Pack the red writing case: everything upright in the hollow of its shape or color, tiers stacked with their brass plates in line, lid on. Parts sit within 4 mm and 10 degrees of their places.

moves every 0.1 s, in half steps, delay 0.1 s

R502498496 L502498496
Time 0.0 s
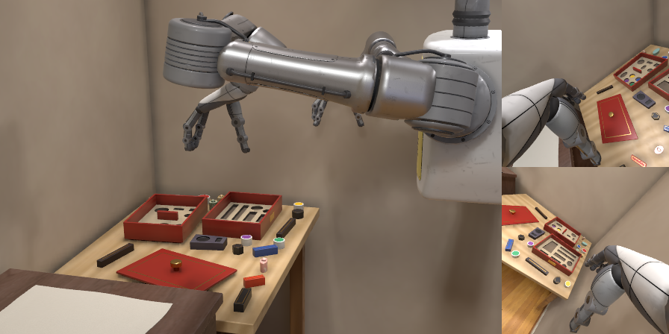C517 R559614719500600500404500528104t509490633i525612635m507613635r489613631e657607696 L481601614500600500596500471104t509510633i525388635m506387635r489387631e480539523

R502492496 L502494496
R502480496e497482501 L502480496e499484502
R501462498e497464501 L501464498e499466502
R503448499e497452501 L503450497e501454503
R503442497e496448505 L503444497e501452503
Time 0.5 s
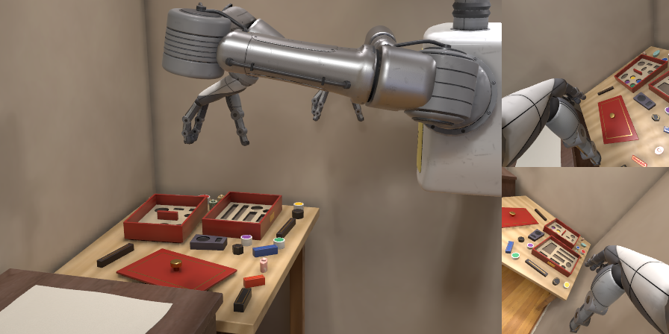C517 R559607720500600500404500528104t509490633i525612635m507613635r489613631e657601696 L481594614500600500596500471104t509510633i525388635m506387635r489387631e480533523

R502442496e496448505 L502442496e501450503
R502448496e497450503 L501448498e501452503
R502452496e497454501 L501452498e501454503
R501458498e498458499 L501458498e499460502
R501470498e500466496 L502470496e498468504
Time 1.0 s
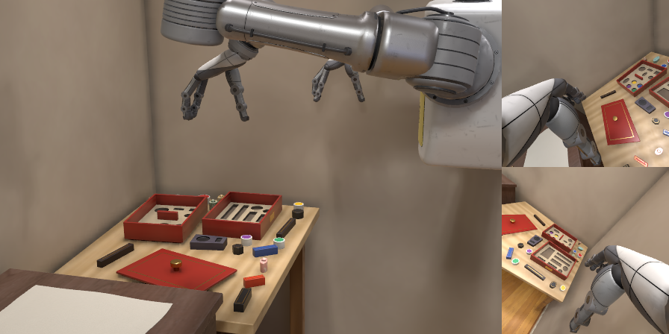C517 R559594720500600500404500528104t509490633i525612635m507613635r489613631e657588697 L481581614500600500596500471104t509510633i525388635m506387635r489387631e480520523

hold
hold
hold
hold
hold
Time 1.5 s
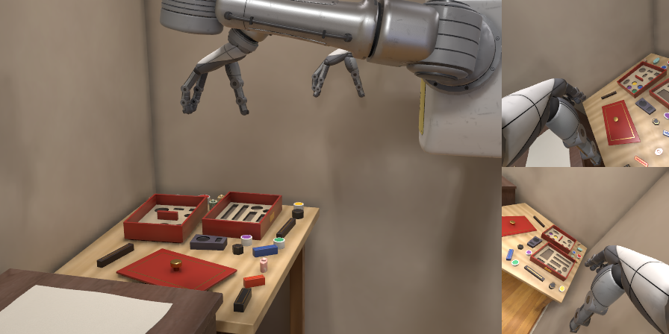C517 R559593720500600500404500528104t509490633i525612635m507613635r489613631e657586696 L481580614500600500596500471104t509510633i525388635m506387635r489387631e479518523

R502502494 L506496490
R501510492499500497500 L512498481
R502532486494498493500 L523498460
R501556477489498491500 L533498440
R501582466484498487500 L539498427
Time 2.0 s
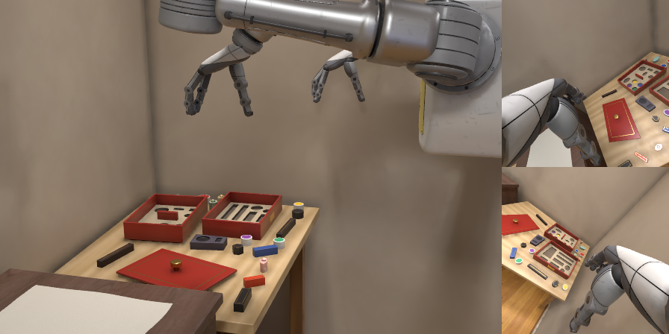C517 R559600717504600495404505527104t509490633i525612635m507613635r489613631e657588695 L485580607500600500596500471104t509510633i525388635m506387635r489387631e479517518

R501598457483496484500 L538498429
R501604451482496482500 L528498449
R503606447482496482500 L516498472
R504606443484494482500e489536480 L506498490
R506604438485494485500e488540476
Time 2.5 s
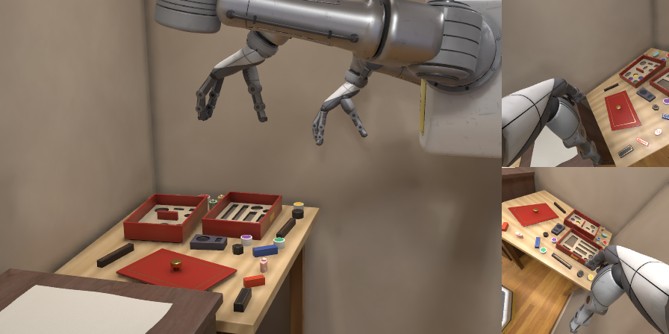C517 R559627704521596480405525521104t509490633i525612635m507613635r489613631e656595690 L491580596500600500596500471104t509510633i525388635m506387635r489387631e479516510

R509602432485494483500e489540474
R512598429487494484500
R514596426489494485500 L502498494
R515596422491496485500
R516596420495494487500
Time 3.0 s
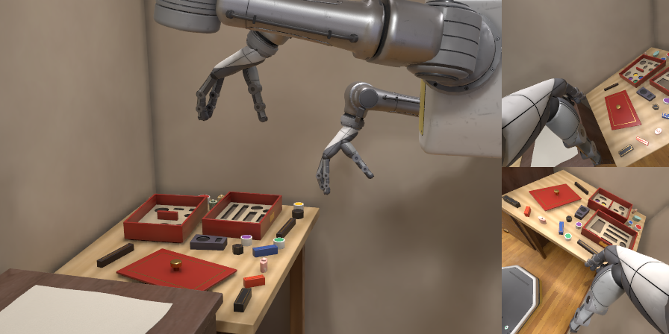C517 R563656684537588470410542512104t509490633i525612635m507613635r489613631e654604683 L491580596500600500596500471104t509510633i525388635m506387635r489387631e479516510

R519594419496494488500
R525592415498494490500
R527590414501494492500e505542441
R530588413506492496500e511540433
R531588411511490500500
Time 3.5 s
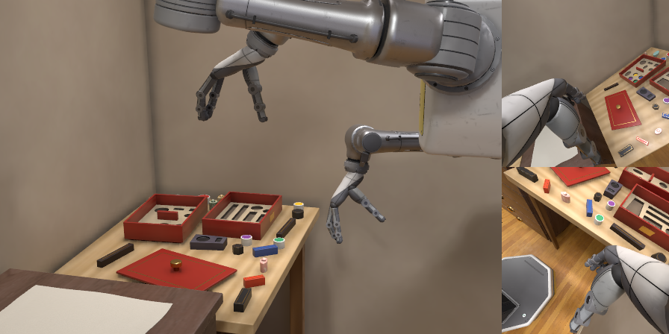C517 R569678664545585472413548508104t509490633i525612635m507613635r489613631e655614669 L491580596500600500596500471104t509510633i525388635m506387635r489387631e479516510

R533582410516488509500
R532572412519488517500
R529550415523482529500
R522528420523478540500
R517504433518478540500
